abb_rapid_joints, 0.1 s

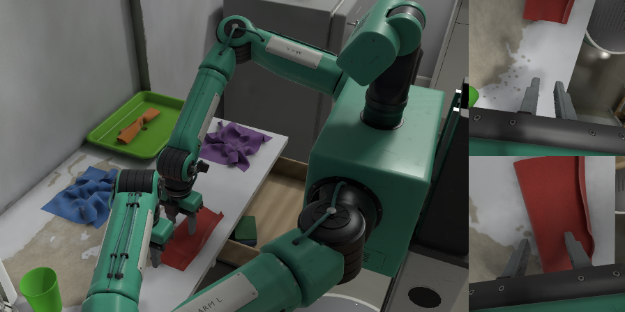R joints 102 3 -119 100 -82 61 6, 477 70 782, -1 -1 -100, -100 8 0, 52. L joints 84 62 -83 129 88 -93 -24, 441 266 883, 0 0 -100, -100 0 0, 22. Torso joints 537. Base. Camera 14 796 1692, 31 -72 -62, -91 -40 1
T_ROB_R: MoveAbsJ [102.1,3.1,-118.8,100.1,-81.6,60.9,6.4], vmax, fine, tool0;
T_ROB_R: g_MoveTo 51.9;
T_ROB_L: MoveAbsJ [83.6,62.4,-83.3,129.1,88.1,-92.7,-23.6], vmax, fine, tool0;
T_ROB_L: g_MoveTo 21.9;
Set_torso [536.7];
Set_base [0.0,0.0,0.0];

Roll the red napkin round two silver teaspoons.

T_ROB_R: MoveAbsJ [101.1,2.9,-119.6,99.7,-82.8,60.1,6.7], vmax, fine, tool0;
Set_base [0.2,0.0,0.0];
